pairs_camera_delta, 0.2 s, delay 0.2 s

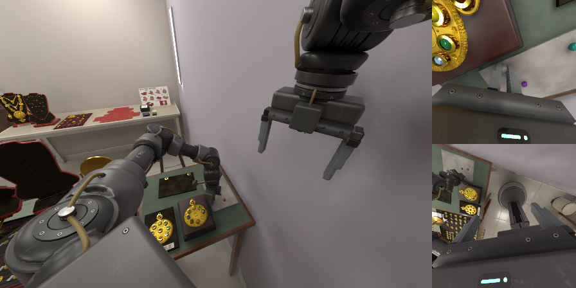R 147 26 279, 0 83 56, 78 35 -52, 110. L -20 306 784, 0 83 56, 29 -54 79, 12. Base. Camera 717, 0 -83 -56

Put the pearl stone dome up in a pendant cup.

R: position x=+0 y=+0 z=+0 | L: position x=+0 y=-21 z=-15 rotation rx=+0.0 ry=+3.3 rz=+2.2 grip=-12 | base forward=+0 left=+0 turn_left=+0.0
